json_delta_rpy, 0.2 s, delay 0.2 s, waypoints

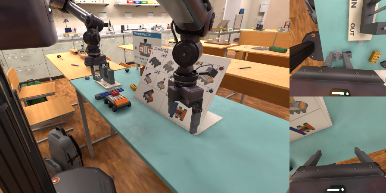R 458 -303 112, 0 0 -100, 0 -100 0, 110. L 277 254 105, 0 0 -100, 99 11 0, 30. Base. Camera 189 -657 402, 34 83 -44, 92 -39 -2

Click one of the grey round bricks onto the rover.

{"right": {"position": {"x": -0.5, "y": -0.2, "z": 0.0}, "rotation": {"roll": 0.0, "pitch": -0.1, "yaw": 0.0}}, "left": {"position": {"x": 34.8, "y": -110.5, "z": 13.9}, "rotation": {"roll": -0.1, "pitch": 0.1, "yaw": 0.3}, "grip": 0.00}, "base": {"forward": -0.3, "left": -0.1, "turn_left": 0.0}}
